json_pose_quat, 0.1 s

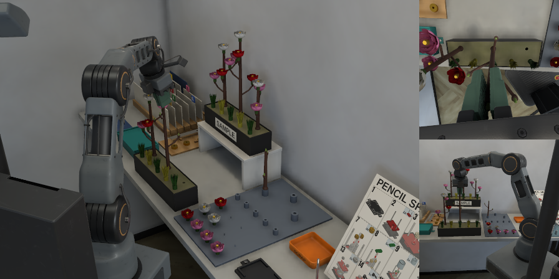R 567 103 1112, 24 -11 -96, -41 -91 0, 7. Camera -777 -683 1816, 79 37 -48, 41 -91 -3
{"arm": {"position": [0.567, 0.103, 1.112], "rotation": [0.026, 0.969, -0.210, 0.131], "gripper": 0.007}}

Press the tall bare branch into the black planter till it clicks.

{"arm": {"position": [0.569, 0.103, 1.102], "rotation": [0.028, 0.969, -0.210, 0.126], "gripper": 0.000}}
